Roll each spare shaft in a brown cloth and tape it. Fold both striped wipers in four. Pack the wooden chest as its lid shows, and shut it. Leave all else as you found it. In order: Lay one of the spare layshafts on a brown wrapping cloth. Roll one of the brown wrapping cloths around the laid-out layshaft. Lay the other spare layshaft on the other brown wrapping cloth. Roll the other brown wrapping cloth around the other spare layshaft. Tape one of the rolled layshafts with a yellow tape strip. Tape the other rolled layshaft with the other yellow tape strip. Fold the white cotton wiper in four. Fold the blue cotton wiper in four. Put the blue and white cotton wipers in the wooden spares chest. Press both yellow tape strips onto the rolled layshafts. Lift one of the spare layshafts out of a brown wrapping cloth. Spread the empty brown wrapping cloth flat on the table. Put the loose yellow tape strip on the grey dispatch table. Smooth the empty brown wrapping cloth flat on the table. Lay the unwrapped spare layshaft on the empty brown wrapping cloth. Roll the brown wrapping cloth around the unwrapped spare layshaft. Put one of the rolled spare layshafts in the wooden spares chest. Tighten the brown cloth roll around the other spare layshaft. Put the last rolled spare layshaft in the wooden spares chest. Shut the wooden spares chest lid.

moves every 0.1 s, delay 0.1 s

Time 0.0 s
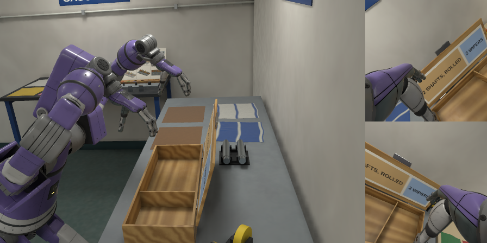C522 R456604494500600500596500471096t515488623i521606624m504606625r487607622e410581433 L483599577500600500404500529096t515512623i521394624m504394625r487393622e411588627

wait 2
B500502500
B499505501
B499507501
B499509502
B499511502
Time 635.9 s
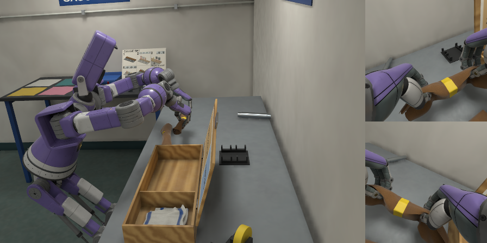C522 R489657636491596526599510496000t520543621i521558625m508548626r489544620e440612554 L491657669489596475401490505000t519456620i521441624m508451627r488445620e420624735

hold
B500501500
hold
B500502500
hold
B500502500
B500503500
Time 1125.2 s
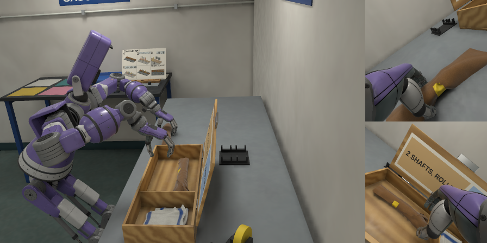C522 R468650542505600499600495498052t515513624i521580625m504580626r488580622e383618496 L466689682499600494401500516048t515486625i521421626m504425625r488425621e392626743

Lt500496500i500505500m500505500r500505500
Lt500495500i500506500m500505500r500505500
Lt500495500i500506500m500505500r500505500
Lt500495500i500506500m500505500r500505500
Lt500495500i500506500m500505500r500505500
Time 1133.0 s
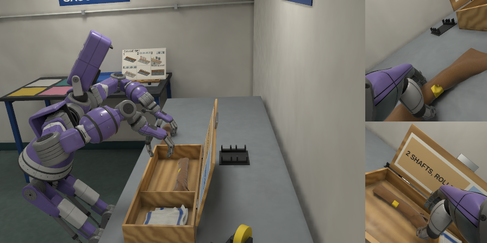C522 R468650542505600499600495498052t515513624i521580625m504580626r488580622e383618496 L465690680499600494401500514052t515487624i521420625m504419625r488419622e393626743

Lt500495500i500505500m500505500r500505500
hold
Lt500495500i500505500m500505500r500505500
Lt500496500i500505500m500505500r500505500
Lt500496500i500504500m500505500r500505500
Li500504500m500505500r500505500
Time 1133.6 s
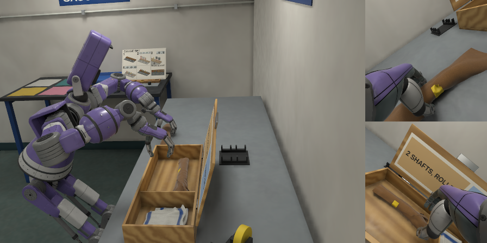C522 R468650542505600499600495498052t515513624i521580625m504580626r488580622e383618496 L465690680499600494401500514040t515481624i521427625m504426625r488426622e393626743

Lt500496500i500504500m500505500r500505500
Lt500496500i500505500m500505500r500505500
Lt500496500m500505500r500505500
Lt500495500i500505500m500505500r500505500
Li500506500m500505500r500505500
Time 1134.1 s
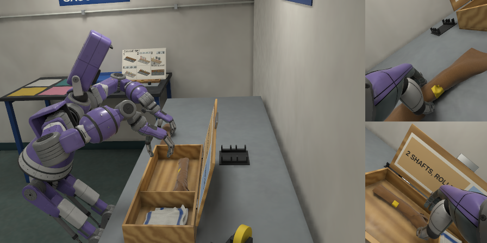C522 R468650542505600499600495498052t515513624i521580625m504580626r488580622e383618496 L465690680499600495401500514032t515479625i521430626m504432625r488433622e393626743

Lt500499500i500506500m500506500r500506500
Li500508499r500506500
Li500509499m500507499r500507499
Li500504499m500507499r500507499
Lm500507499r500507499
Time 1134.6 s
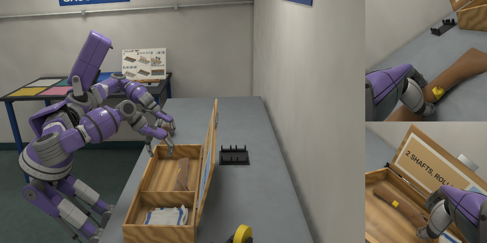C522 R468650542505600499600495498052t515513624i521580625m504580626r488580622e383618496 L465689680499600495401500514032t516483625i521435626m504437626r487439622e393626743

Lr500507499
Lm501507499r501507499
Lr501503499
Lm500507499
Lt499481497i500508498m500505498r500502498
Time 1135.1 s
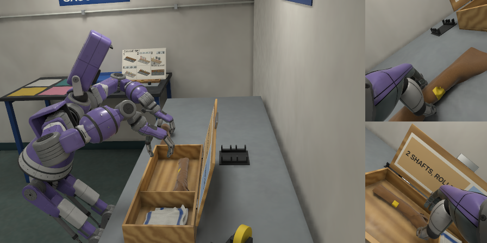C522 R468650542505600499600495498052t515513624i521580625m504580626r488580622e383618496 L465689680500600495401500514032t516485625i521435626m504440627r487443623e393626743

Lt501470493i500514496m500508496r501505498
Lt502460488i499519493m501511494r501506497
hold
hold
Lr501505498
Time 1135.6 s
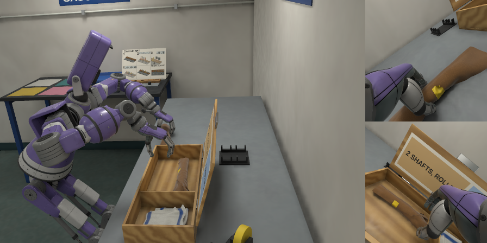C522 R468650542505600499600495498052t515513624i521580625m504580626r488580622e383618496 L465690680499600495401500515030t518482625i520436626m504439625r487442622e393626743

Li500520493
Lt501462488m501512496
hold
Lr500505498
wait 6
L500499499
L500497499
L500495500m501513495
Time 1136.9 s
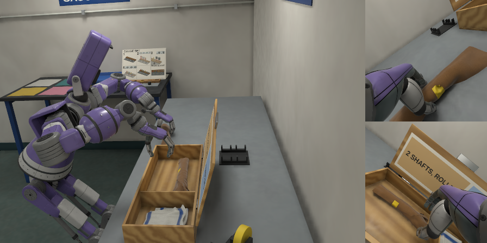C522 R468650542505600499600495498052t515513624i521580625m504580626r488580622e383618496 L465690680500600495401500514030t518482625i520436626m504439626r487442622e393626743

L500492500
L500489499t500462488
L500486499i500521492m500514494
L500486499
L500484500i500522492
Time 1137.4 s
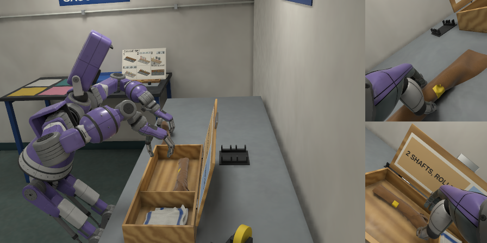C522 R468650542505600499600495498052t515513624i521580625m504580626r488580622e383618496 L465687680499600495401500514029t518481625i520435626m504439626r487443622e392626743

L500486500
L500489500t500462487
Lt500462488
hold
hold
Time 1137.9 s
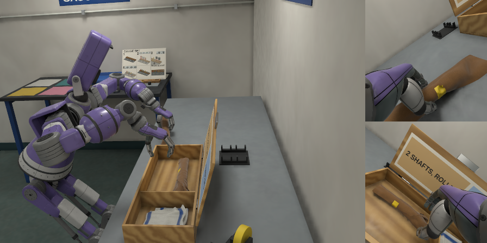C522 R468650542505600499600495498052t515513624i521580625m504580626r488580622e383618496 L465683680499600495401500514028t518481625i521435626m504440626r487443621e392625743

Li499523492
Lt500461487m501514494
hold
L500497499
L500499499
L500502500
L499504500
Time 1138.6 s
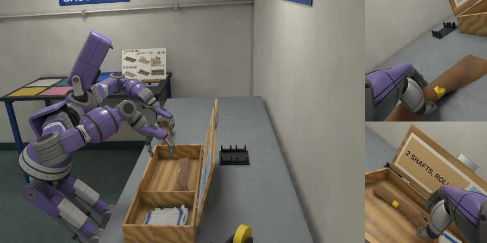C522 R468650542505600499600495498052t515513624i521580625m504580626r488580622e383618496 L465684680499600495401500514028t518481625i520435627m504440627r487443622e392625743

L499506500i499524491r501505498
L499507499m501515494
L500506500
L500503499
L500500499
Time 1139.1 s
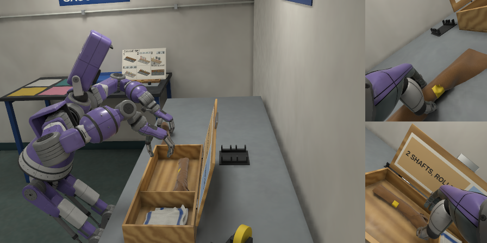C522 R468650542505600499600495498052t515513624i521580625m504580626r488580622e383618496 L465689680499600494401500514028t518481625i518436626m504440627r487442622e393626743

Li502523492
L499498500
hold
Lt500460487
L499501500t499465490i498520492m501512494r500504498
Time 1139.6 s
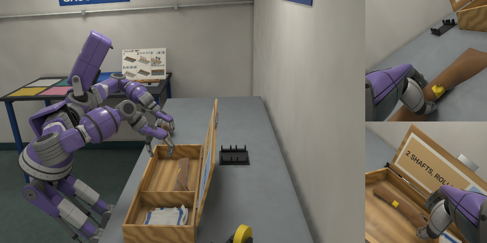C522 R468650542505600499600495498052t515513624i521580625m504580626r488580622e383618496 L465689680499600494401500514027t519481625i522436627m504441627r487442622e393626743

Lt498479496i499507497m500498499r500493500
L499501500t496498499i499490499m500487499r500482500
Lt496507499i500483499m500483499r500477500
Lt497509499i500483499m500485499
Lm500486499
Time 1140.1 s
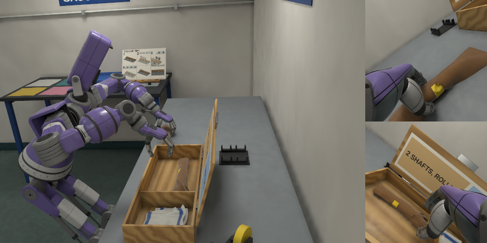C522 R468650542505600499600495498052t515513624i521580625m504580626r488580622e383618496 L465689680499600494401500514047t515485624i521421625m504425625r487421622e393626743

Lt500503500i500497500m500493500
Li500501500m500497500
hold
hold
hold
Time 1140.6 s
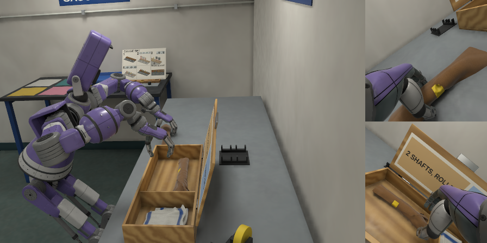C522 R468650542505600499600495498052t515513624i521580625m504580626r488580622e383618496 L465689680499600494401500514055t515488624i521418625m504418625r487418622e393626743

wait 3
L499500498500498500500
L498500496500497500500
L497500495500497500500
L497500495500497500500
hold
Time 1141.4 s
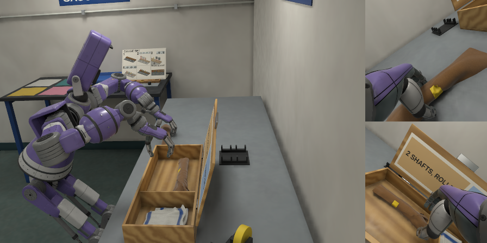C522 R468650542505600499600495498052t515513624i521580625m504580626r488580622e383618496 L464689678499600494401500511054t515488624i521418625m504418625r487418622e394626742

L499500498500499500500
hold
L500500500
Lt500497500i500503500m500503500r500503500
Lt500494500i500505500m500505500r500505500
Li500505500r500505500
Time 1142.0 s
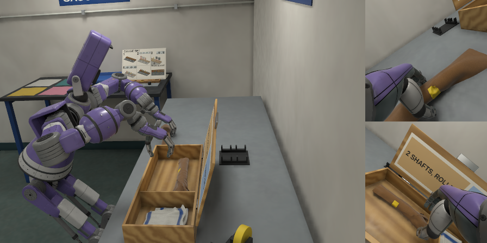C522 R468650542505600499600495498052t515513624i521580625m504580626r488580622e383618496 L464689678499600494400500509052t515487624i521420625m504420625r487420622e395626742

Lt500496500i500505500m500505500r500506500
Lt500496500i500505500m500505500r500506500
Li500505500m500505500r500506500
Lt500496500i500504500m500505500r500506500
Lt500496500i500505500m500505500r500506500
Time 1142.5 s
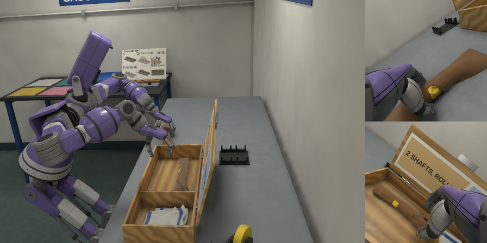C522 R468650542505600499600495498052t515513624i521580625m504580626r488580622e383618496 L464689678499600494400500509038t515481624i521427625m504427625r487428622e395626742

Lt500496500i500505500m500505500r500506500
Lt500496500i500505500m500505500r500506500
Lt500495500i500506500m500505500r500506500
Lt500494500i500506500m500505500r500507499
Lt500498500i500507500m500506500r501508499
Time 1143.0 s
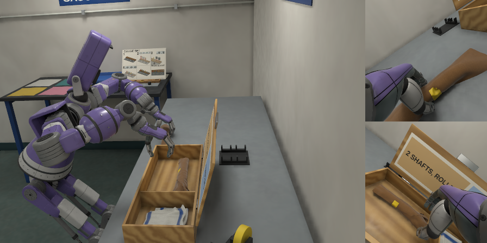C522 R468650542505600499600495498052t515513624i521580625m504580626r488580622e383618496 L464689678499600494400500509032t515479625i521431626m504433626r487436623e395626742

Li500508499m500506499r501508499
Li500509499m500506499r501508499
Li500510499m500506499r500508499
Li500504499m500506500r500508499
Lm500506500r500509499
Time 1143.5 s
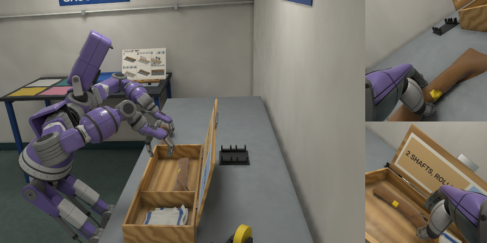C522 R468650542505600499600495498052t515513624i521580625m504580626r488580622e383618496 L464689678500600494400500509032t516484626i521436627m504438626r487442623e395626742

Lm500506500r501504498
Lm500507499
Lt498492499m500508499
Lt499484498i500506499m501505498r501504498
Lt500472494i500513496m501508496r501505498
